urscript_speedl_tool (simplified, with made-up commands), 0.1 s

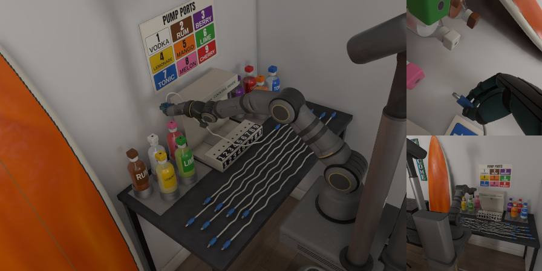R -225 748 1165, -42 17 89, -91 -11 -41, 8, tips 13 29 104, 20 51 106, 5 49 105. Base. Camera 1072, -7 62 78, 99 11 0

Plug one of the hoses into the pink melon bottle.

speedl(in_tool([0.005, -0.001, 0.000, 0.00, 0.00, 0.00]), a=5)
rq_move(255)
set_thumb([0.000, 0.000, 0.000])
set_index([0.000, 0.000, 0.000])
set_middle([0.000, 0.000, 0.000])
set_base([0.000, 0.000, 0.00])
